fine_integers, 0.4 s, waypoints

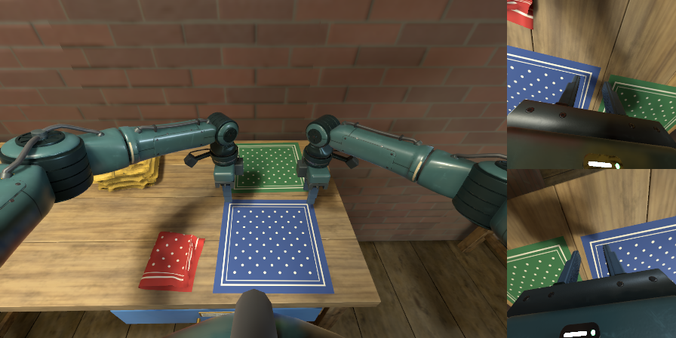R 554 -159 872, -1 -1 -100, -100 -1 1, 42. L 557 72 876, 0 -1 -100, 100 1 0, 42. Base. Head 0 42. Camera 113 0 1362, 74 0 -67, 0 -100 0
55375,-15905,87183,22263,-21993,-47,4236,55653,7168,87646,22106,22258,-75,4220,0,0,0,14,7330

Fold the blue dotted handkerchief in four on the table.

55580,-16215,83292,22270,-21984,-44,4236,55907,7274,83403,22057,22295,-50,4220,2,26,1,14,7358
